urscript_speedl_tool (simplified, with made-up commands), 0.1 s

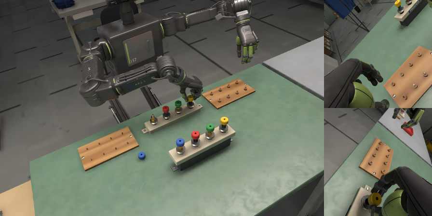R 56 664 788, -1 100 0, 91 1 42, 19, tips 13 28 124, 24 62 126, 7 62 125, -9 40 63, -21 39 57. L 303 593 951, 0 100 0, -21 0 98, 37, tips 16 -21 124, 23 -73 126, 6 -73 125, -10 -40 66, -21 -39 59. Base. Camera 743, -7 67 74, 100 10 0

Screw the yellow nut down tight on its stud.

right: speedl(in_tool([-0.001, -0.005, -0.003, 0.03, 0.02, 1.75]), a=5)
right: rq_move(244)
right: set_thumb([0.010, -0.003, 0.004])
right: set_index([0.000, 0.000, 0.000])
right: set_middle([0.000, 0.000, 0.000])
right: set_ring([0.000, 0.000, 0.000])
right: set_little([0.000, 0.000, 0.000])
left: speedl(in_tool([0.000, 0.000, 0.000, 0.00, 0.00, 0.00]), a=5)
left: rq_move(157)
left: set_thumb([0.000, 0.000, 0.000])
left: set_index([0.000, 0.000, 0.000])
left: set_middle([0.000, 0.000, 0.000])
left: set_ring([0.000, 0.000, 0.000])
left: set_little([0.000, 0.000, 0.000])
set_base([0.000, 0.000, 0.00])
